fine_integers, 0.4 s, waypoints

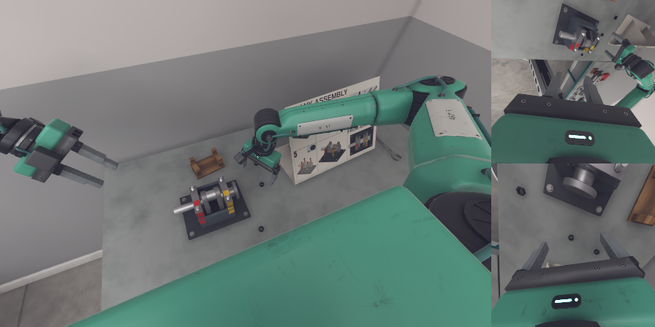R 456 -207 107, -2 9 -100, 86 50 3, 106. L 461 170 314, -27 -56 -78, 23 -82 52, 44. Base. Head -22 54. Camera 123 -28 683, 54 -22 -81, -37 -93 0
45643,-20688,10682,-15315,-26658,-1112,10583,46100,16996,31368,25143,1916,-4349,4393,0,0,0,-3841,9423

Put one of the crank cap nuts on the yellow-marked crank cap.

46000,-23191,4133,-13845,-28267,-55,10583,46137,16979,31365,25139,1913,-4353,4393,0,-3,-1,-3852,9415
